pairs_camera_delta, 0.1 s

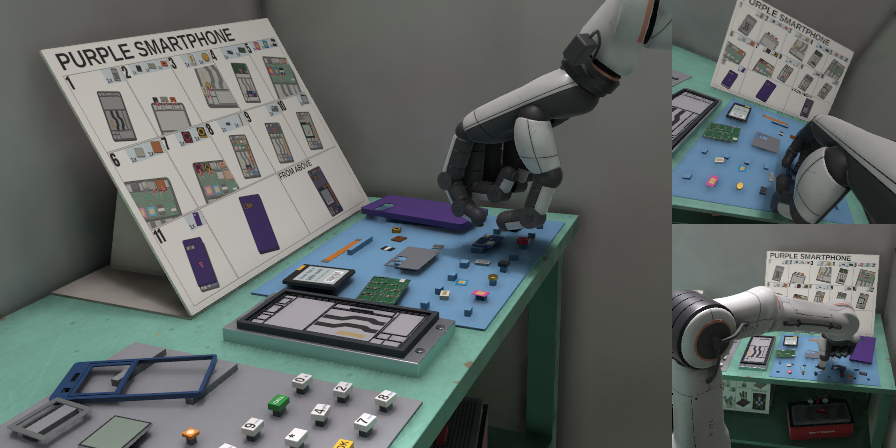R 179 6 928, -9 98 19, -75 -19 64, 3, tips 24 49 155, 25 85 157, 9 61 105, -14 57 94, -30 56 85. Base. Camera 1098, -5 -95 -30

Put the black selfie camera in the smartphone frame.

position x=+16 y=+6 z=-19 rotation rx=-0.3 ry=-0.1 rz=-0.2 grip=-1 thumb thumb_x=+0 thumb_y=+0 thumb_z=+0 index index_x=+1 index_y=+0 index_z=+0 middle middle_x=-1 middle_y=+0 middle_z=+0 ring ring_x=+0 ring_y=+0 ring_z=-1 little little_x=+0 little_y=+0 little_z=+0 | base forward=+0 left=+0 turn_left=+0.0
